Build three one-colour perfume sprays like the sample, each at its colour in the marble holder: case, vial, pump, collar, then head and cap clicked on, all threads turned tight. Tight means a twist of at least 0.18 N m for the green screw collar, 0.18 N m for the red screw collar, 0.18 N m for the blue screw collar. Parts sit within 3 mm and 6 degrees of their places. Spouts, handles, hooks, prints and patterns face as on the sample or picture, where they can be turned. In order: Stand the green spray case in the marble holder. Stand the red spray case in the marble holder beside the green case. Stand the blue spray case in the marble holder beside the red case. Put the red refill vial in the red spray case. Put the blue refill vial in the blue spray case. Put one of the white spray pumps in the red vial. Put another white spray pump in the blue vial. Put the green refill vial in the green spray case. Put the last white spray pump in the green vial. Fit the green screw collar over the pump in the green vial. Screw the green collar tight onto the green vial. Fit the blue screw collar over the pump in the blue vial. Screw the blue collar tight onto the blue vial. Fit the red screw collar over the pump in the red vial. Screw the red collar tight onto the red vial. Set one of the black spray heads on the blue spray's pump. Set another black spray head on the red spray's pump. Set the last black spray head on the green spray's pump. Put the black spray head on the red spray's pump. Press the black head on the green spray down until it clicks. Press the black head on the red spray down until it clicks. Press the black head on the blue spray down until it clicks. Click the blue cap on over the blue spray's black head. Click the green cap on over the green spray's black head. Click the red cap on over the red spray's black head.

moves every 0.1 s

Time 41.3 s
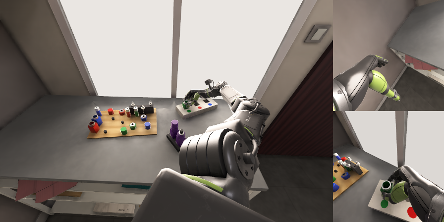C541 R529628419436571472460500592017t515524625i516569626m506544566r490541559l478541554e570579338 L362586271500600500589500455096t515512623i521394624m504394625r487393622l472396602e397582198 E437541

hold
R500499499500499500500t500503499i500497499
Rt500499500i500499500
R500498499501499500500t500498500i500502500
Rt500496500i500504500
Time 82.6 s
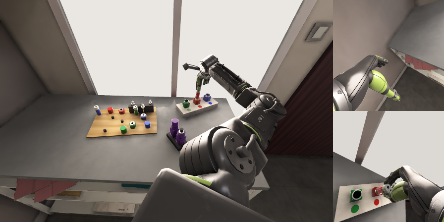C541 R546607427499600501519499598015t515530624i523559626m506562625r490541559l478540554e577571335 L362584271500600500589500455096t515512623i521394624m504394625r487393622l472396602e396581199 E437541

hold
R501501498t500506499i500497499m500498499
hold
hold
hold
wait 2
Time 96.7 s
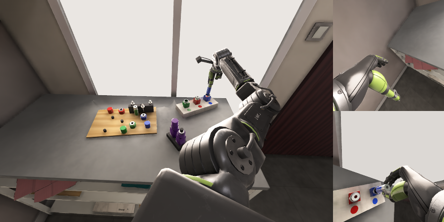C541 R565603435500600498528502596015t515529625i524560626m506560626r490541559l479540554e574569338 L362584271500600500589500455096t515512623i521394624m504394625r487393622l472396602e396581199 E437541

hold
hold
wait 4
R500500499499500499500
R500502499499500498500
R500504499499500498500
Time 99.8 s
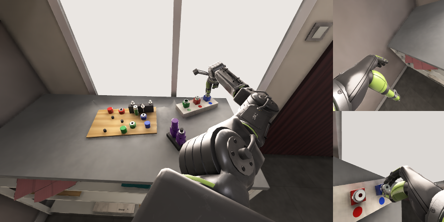C541 R565619435503600497529502596015t515529625i524560626m506560626r490541559l479540554e573572338 L362584271500600500589500455096t515512623i521394624m504394625r487393622l472396602e396581199 E437541

R500500499500499500500t500501500i500500501m500500501
Rt500498500i500502500m500502500
R500498498500499500500t500496500i500504500m500505501
R497491498t500491500i500512499m500512500r500500502l500500501
R490484497500499500500t500493499m500513499
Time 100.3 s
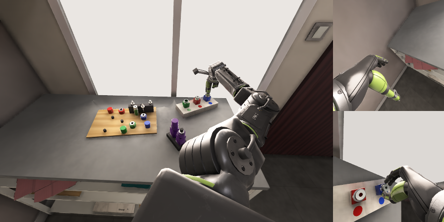C541 R564617435503600497527502596029t515523625i524567626m506568626r490541560l479540554e574571338 L362583271500600500589500455096t515512623i521394624m504394625r487393622l472396602e396581199 E437541

R474486492t500497499i500507499m500507499l500499502e499502500
R458492487500498501500i500501500m500501500r500500502
R448496485501497501500t500502500r500500502l500500502
R444497484501497501500r500500502l500500502
R441498484500497501500r500500502
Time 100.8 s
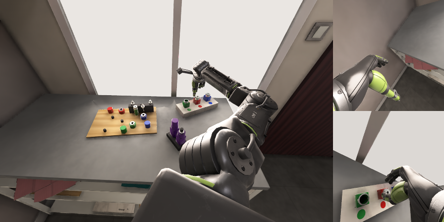C541 R539614429502600498523501597033t515523624i524571626m506571625r490541563l478540557e573571339 L362583271500600500589500455096t515512623i521394624m504394625r487393622l472396602e396581199 E437541

R442498484r500500502l500500502e487494513
R443497484500498501500r500500502
R443496484500497501500
R443497483500497501500r500499501l501500501
R444497484500497501500r500499501
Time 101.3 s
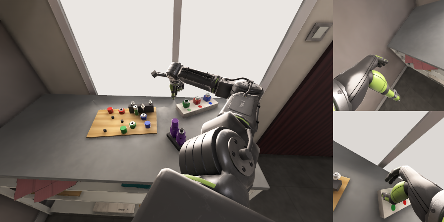C541 R507613420502600499519501598033t515523624i524571626m506571625r490541566l479540559e564564348 L362584271500600500589500455096t515512623i521394624m504394625r487393622l472396602e396581199 E437541

R444497484500497501500
R444497484500497501500l500499501
R443497484500497501500
R444497484500498501500e459481517 Le500500501
R449498485500498501500
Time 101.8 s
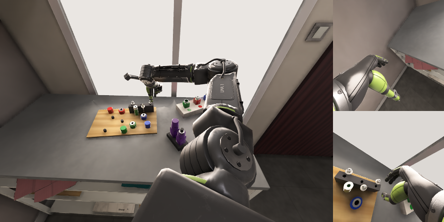C541 R475612412501600499514501599033t515523624i524571626m506571625r490540566l479539560e545551358 L362584271500600500589500455096t515512623i521394624m504394625r487393622l472396602e397581199 E437541

R456500486500498501500
R470501491501498501500
R484506495
R494504497
R499500498
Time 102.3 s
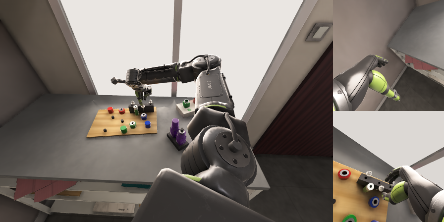C541 R463614409500600500512500599033t515523624i524571626m506571625r490540566l479539560e533548361 L362583271500600500589500455096t515512623i521394624m504394625r487393622l472396602e397581199 E437541

hold
hold
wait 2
R500506500t500502500i500498500m500499500
R500513500t500506499i500496499m500497499r500500498l500501498
R500515500t500501500i500498500m500499500r499500500l500500499
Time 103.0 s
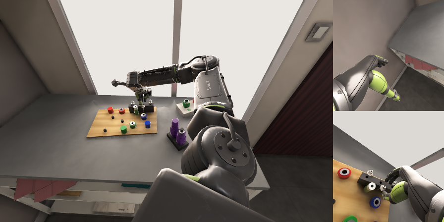C541 R463618409500600500512500599027t515526624i524568625m506569625r490540565l478539559e532549361 L362584271500600500589500455096t515512623i521394624m504394625r487393622l472396602e397581199 E437541

R500513499t500505499i500497499m500497499r500500498l500500498
R500507498t500499500i499500500m500499500r500500501l501500501
Rt500504499i500498499m500498499r500501499l501500499
Rt500499501i500500501m500499501r500500501l500500501
Rt500502500i500500501m500499500
Rt500501501i500498501m500497501l500500501
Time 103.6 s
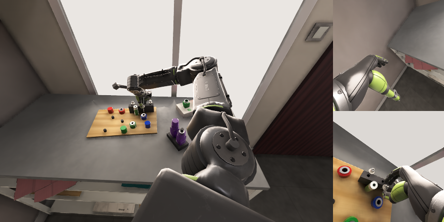C541 R463621409500600500512500599024t515528624i524567626m506567625r490540566l478539559e531550361 L362583271500600500589500455096t515512623i521394624m504394625r487393622l472396602e397581199 E437541

Rt500504500i500494500m500495500
hold
Rt500504500i500494500m500495500
Rt500503500i500494500m500495500
Rt500503500i500494500m500495500
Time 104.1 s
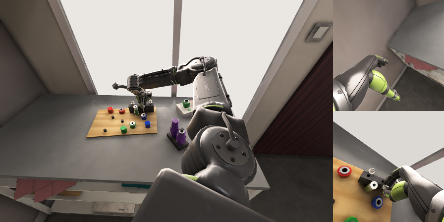C541 R463621409500600500512500599011t515533624i524558626m506560625r490540566l479539559e531550361 L362584271500600500589500455096t515512623i521394624m504394625r487393622l472396602e397581199 E437541

Rt500504500i500494500m500495500
Ri500494500m500495500
Rt500501499i500498499m500499499
Rt500505498i499497498m500498498r500501498l500500498
Ri499498498r500500497
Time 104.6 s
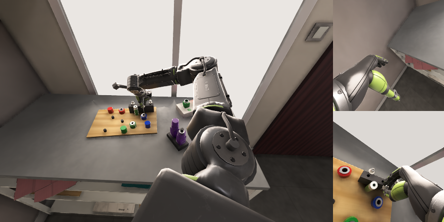C541 R463621409500600500512500599006t515534624i524555625m506556625r490540565l478539559e531550361 L362584271500600500589500455096t515512623i521394624m504394625r487393622l472396602e397581199 E437541

Ri499497499m500498500l501500497
Rr500500497
Rl501501498
Rr500501498
R500497499
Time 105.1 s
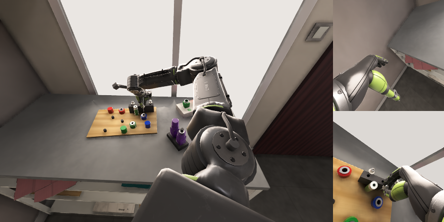C541 R463621409500600500512500599005t515534624i524555626m506556625r490541561l479540555e531550361 L362584271500600500589500455096t515512623i521394624m504394625r487393622l472396602e397581199 E437541

R500489499
R501479499
R501466499
R504456500
R517456502500501500500
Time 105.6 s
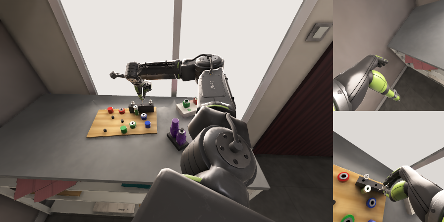C541 R465605410500600500512500599005t515534624i524555626m506556625r490541561l479540555e534548361 L362584271500600500589500455096t515512623i521394624m504394625r487393622l472396602e397581199 E437541

R533464505
R548479509500501500500t502504500m500498499
R555492511500501500500t502505499i499496499l500500499
R557499510500502500500i499497499r500501499
R556499510t501504499e535520481
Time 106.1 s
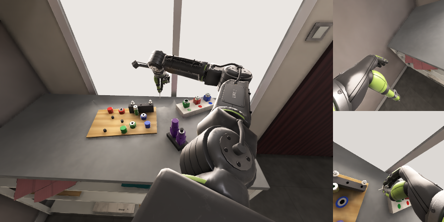C541 R492599415499600500514500599005t516535624i524555626m506555625r490541560l479540555e554555354 L362583271500600500589500455096t515512623i521394624m504394625r487393622l472396602e396581199 E437541

R556498510500501499500e531523481
R555498510500501499500
R557499511500502500500
R557499511500502500500
R557498510e517514483
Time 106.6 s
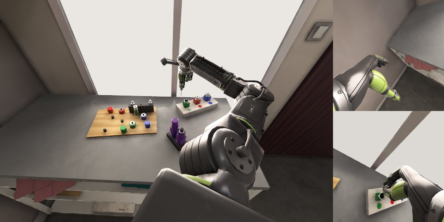C541 R524599422500600499517501599005t516534624i524555626m506555625r490542560l479540554e570565343 L362583271500600500589500455096t515512623i521394624m504394625r487393622l472396602e396581199 E437541

R556498510500502499500t500505499i499496499m500498499e514513484
R550499509t500506499e510509488
R543500508500501500500r499500499e508506490
R530503505500501500500l500501499e505504494
R516506502
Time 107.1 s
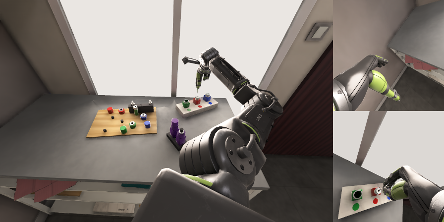C541 R546600427499600498519502598005t516535625i524555626m506555625r490542560l479541554e575570337 L362584271500600500589500455096t515512623i521394624m504394625r487393622l472396602e396581199 E437541

R507504500t501504499
R502501499
Rr500500501l501499501
Rt500504499i500497499m500499499
hold
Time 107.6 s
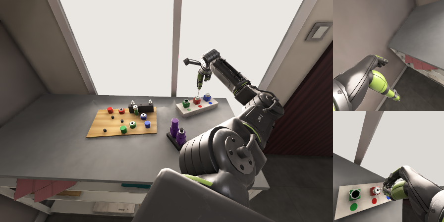C541 R547601427500600498519502598005t516535625i524555626m506555625r490542560l479540554e576571336 L362583271500600500589500455096t515512623i521394624m504394625r487393622l472396602e396581199 E437541

hold
hold
hold
R501499499499500501500
R501501500499500502500
R501503500499500502500
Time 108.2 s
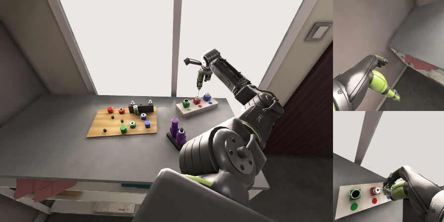C541 R547602427499600497519503598005t516535625i524555626m506556625r490542560l479540555e576571336 L362583271500600500589500455096t515512623i521394624m504394625r487393622l472396602e396581199 E437541

R501504500498500502500
R501506499
R501507499
hold
R500500499
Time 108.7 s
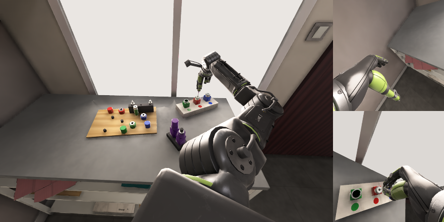C541 R547605427497600495519505598005t516535625i524555626m506556625r490542560l479540555e575571336 L362583271500600500589500455096t515512623i521394624m504394625r487393622l472396602e396581199 E437541

hold
hold
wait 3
R500507498
R500515498
R501518499
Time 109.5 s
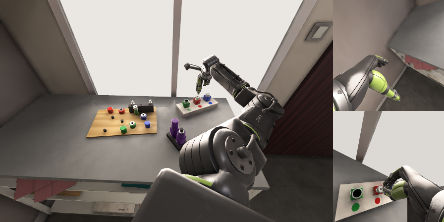C541 R547609427497600495519505598005t516535625i524555626m506556625r490542560l479540555e576571336 L362583271500600500589500455096t515512623i521394624m504394625r487393622l472396602e396581199 E437541

R500517499
R500515498e500505498
R500511498e499506499
R500505499
hold
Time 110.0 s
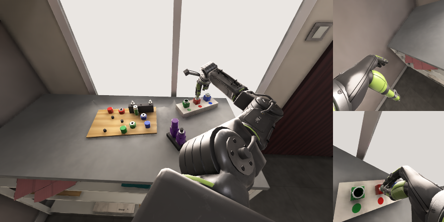C541 R547616427497600496519505598005t515535625i524555626m506556625r490542560l479540555e576573335 L362583271500600500589500455096t515512623i521394624m504394625r487393622l472396602e396581199 E437541

hold
Rt501503499m500499500
R501498499500499501500t500501500i500499500
Rt500499500i500501500m500501500
R500497499500499500500t500497500i500503500m500503500
R499490499t500495500i500505500m500506500
